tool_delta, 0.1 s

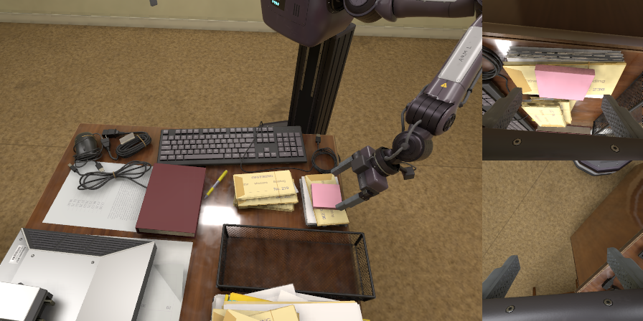R -301 480 1081, 0 100 0, 66 0 -75, 110. L 256 721 521, -59 81 4, -6 0 -100, 100. Camera 790, 0 76 65, 100 -1 0

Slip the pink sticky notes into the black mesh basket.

R500500500500500500500 L500500520500500500500
